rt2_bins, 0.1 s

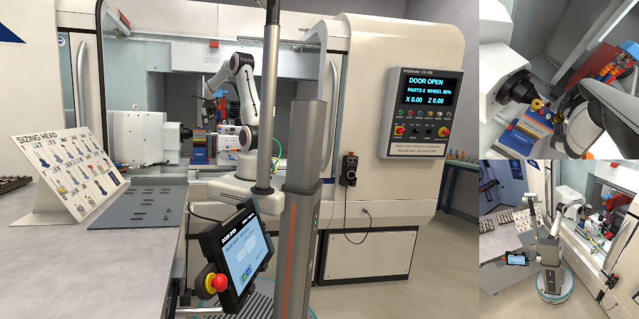R 647 -382 1167, 5 -2 -100, 65 -76 5, 9, tips 21 43 155, 27 85 158, 9 63 98, -14 59 87, -30 58 79. Base. Camera -393 911 1273, 49 -85 -20, -86 -51 4

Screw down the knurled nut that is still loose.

0 128 128 128 128 128 128 242 127 121 130 127 134 130 128 128 128 128 128 128 128 128 128 128 128 128
